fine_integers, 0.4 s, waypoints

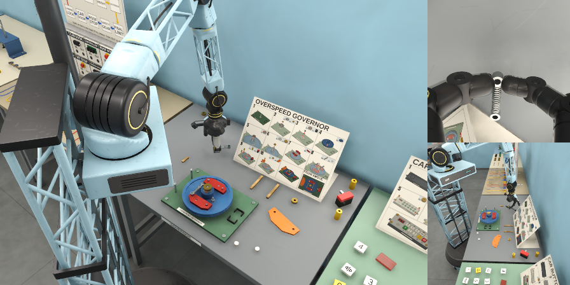R 416 461 48, 1 1 -100, 8 100 1, 6, tips 0 -17 159, 30 99 174, 0 13 161, -30 99 174. Base. Camera 132 -741 1151, 17 73 -66, 97 -22 0
41609,46106,4825,1274,31268,147,630,0,-1678,15885,3034,9934,17428,0,1282,16077,-3034,9851,17411,0,0,0

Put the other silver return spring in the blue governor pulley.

38098,39729,7825,9345,29896,183,0,0,-786,15329,3034,9559,17601,0,-67,15318,-3034,9513,17552,38,1,6
